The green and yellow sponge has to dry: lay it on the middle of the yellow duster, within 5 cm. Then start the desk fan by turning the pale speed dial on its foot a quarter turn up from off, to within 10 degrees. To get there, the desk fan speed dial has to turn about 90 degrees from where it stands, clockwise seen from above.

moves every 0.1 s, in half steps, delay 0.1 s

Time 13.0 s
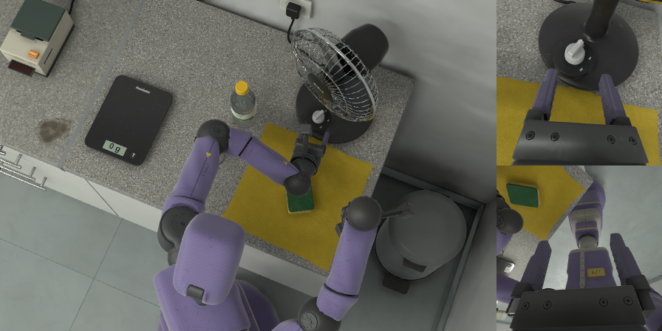C572 R543877332500600500540500408068e523855286 L528937412526544586596497473048e466900392

hold
hold
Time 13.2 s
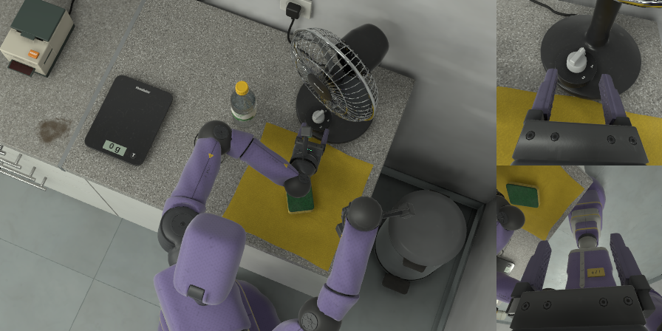C572 R543877332500600500540500408068e523855286 L528937413525538589596499473048e467901392

L497500498
hold
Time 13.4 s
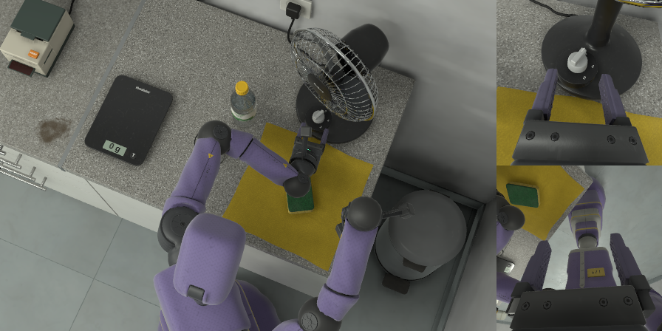C572 R543876332500600500540500408068e523855286 L528937413525538589596500473048e467901392

hold
L505514524499498502500
L512528548
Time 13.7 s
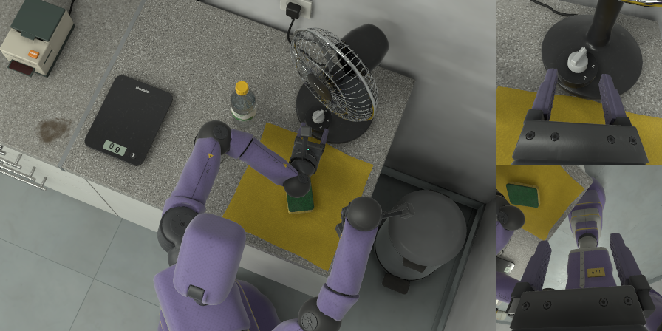C572 R543876332500600500540500408068e523855286 L528937413525539589596500473048e467901392

L512528548
L508522537
